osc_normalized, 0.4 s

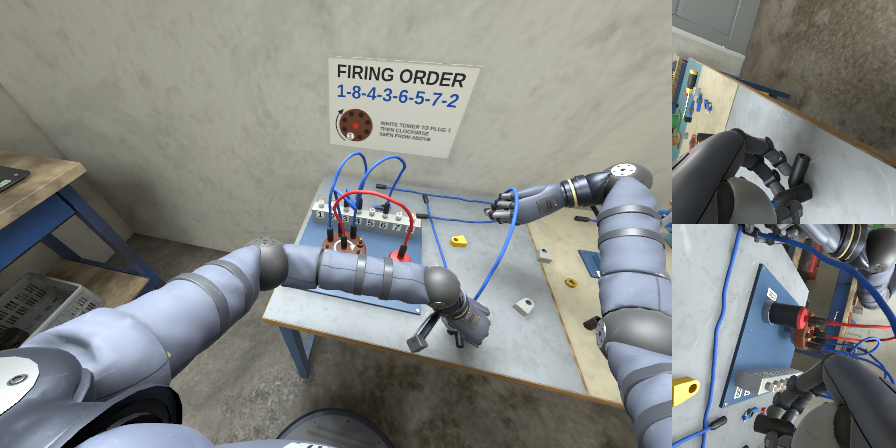R 673 -257 181, 61 48 -63, -70 69 -15, 10, tips 15 31 124, 24 55 126, 6 56 125, -10 43 56, -22 42 51. L 416 -195 31, 41 -1 -91, 33 93 14, 18, tips 17 -36 123, 23 -78 125, 6 -60 126, -10 -40 60, -21 -40 54. Base. Camera 126 19 638, 65 16 -74, 24 -97 0

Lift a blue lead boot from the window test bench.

[0.000, 0.000, 0.000, 0.000, 0.000, 0.000, 1.00, 0.000, 0.000, 0.000, 0.000, 0.000, 0.000, 0.000, 0.000, 0.000, 0.000, 0.000, 0.000, 0.000, 0.000, 0.000, -0.005, -0.018, 0.018, -0.012, 0.004, -0.004, 0.96, 0.000, 0.000, 0.000, 0.000, 0.000, 0.000, 0.000, 0.000, 0.000, 0.001, -0.010, -0.018, -0.003, -0.011, -0.022, 0.000, 0.000, 0.000]
